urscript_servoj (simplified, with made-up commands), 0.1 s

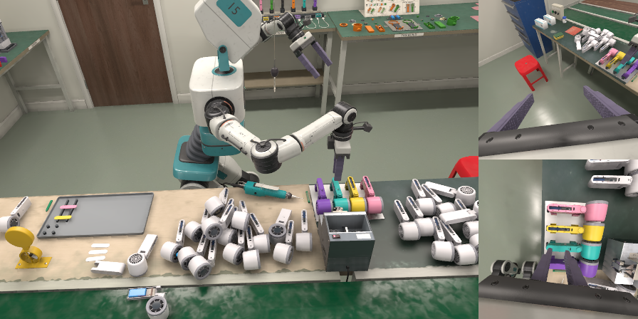R joints 97 62 -85 93 -86 101 -143, 475 -371 852, 1 0 -100, -10 -100 0, 32. L joints 108 50 -70 117 89 -78 39, 492 111 1046, 60 -38 -71, -54 -84 0, 128. Torso joints 204. Base. Camera 172 -1420 1752, -4 79 -61, 100 0 -6
right: servoj([1.6950, 1.0829, -1.4806, 1.6164, -1.5049, 1.7628, -2.5019])
right: rq_move(192)
left: servoj([1.8831, 0.8772, -1.2208, 2.0437, 1.5472, -1.3668, 0.6803])
left: rq_move(0)
set_torso([0.204])
set_base([0.000, 0.000, 0.0000])

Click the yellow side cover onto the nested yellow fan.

right: servoj([1.7033, 1.0916, -1.4726, 1.6146, -1.5024, 1.7791, -2.3108])
right: rq_move(112)
left: servoj([1.8821, 0.8776, -1.2214, 2.0448, 1.5461, -1.3661, 0.6810])
set_base([0.000, 0.000, 0.0002])
